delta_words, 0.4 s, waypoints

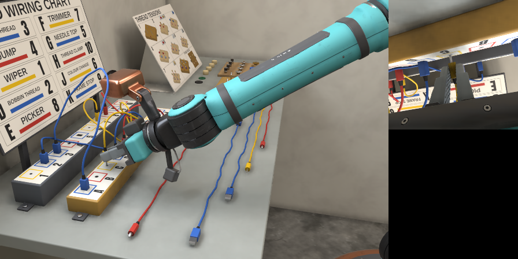R -182 390 736, -82 48 31, -35 0 -94, 11. Base. Camera 455, 0 41 91, 100 0 0

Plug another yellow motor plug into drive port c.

R right 1 down 17 tipaway 0 close 11
